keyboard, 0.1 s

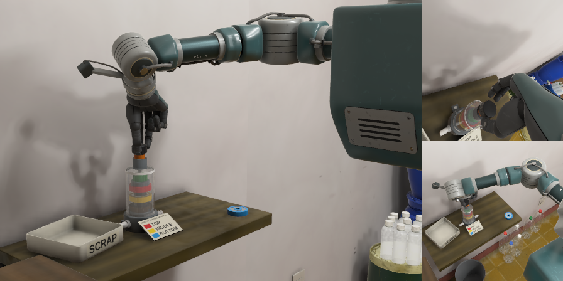R -149 231 1158, -1 100 4, 9 -4 100, 38, tips 15 21 124, 23 75 125, 6 75 125, -10 40 64, -21 39 58. Base. Camera 412, 0 19 98, 100 0 0

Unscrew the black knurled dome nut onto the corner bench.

> x24 thumb 0 4 -1 index 0 -4 0 middle 0 -4 -1 ring 0 0 -1 little 1 1 -2
